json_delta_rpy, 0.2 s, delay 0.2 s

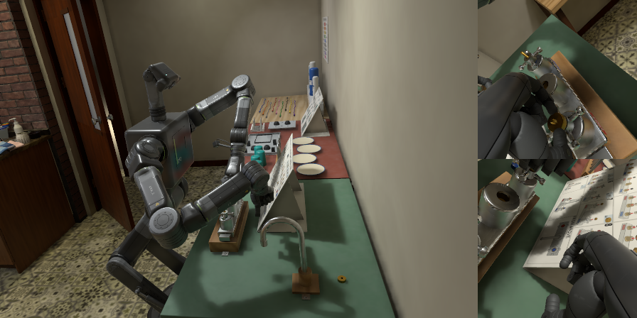R 420 -201 126, 0 0 -100, -2 100 0, 23, tips 16 21 107, 16 73 108, 6 44 74, -10 40 66, -21 39 60. L 291 -39 135, 0 -1 -100, 11 99 -1, 10, tips 17 -28 106, 18 -63 107, 7 -44 73, -10 -40 65, -21 -39 58. Base. Camera 609 -1231 747, -21 91 -36, 98 19 -11

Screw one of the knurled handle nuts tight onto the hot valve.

{"right": {"position": {"x": -0.3, "y": 0.2, "z": 0.2}}, "left": {"position": {"x": -0.3, "y": 0.2, "z": 0.0}, "grip": 0.00, "thumb": {"thumb_x": 0.6, "thumb_y": -2.9, "thumb_z": -1.5}, "index": {"index_x": 0.4, "index_y": 2.2, "index_z": 0.0}, "middle": {"middle_x": 0.0, "middle_y": 0.0, "middle_z": -1.2}, "ring": {"ring_x": 0.0, "ring_y": 0.0, "ring_z": -1.2}, "little": {"little_x": -0.5, "little_y": 1.0, "little_z": -0.2}}}
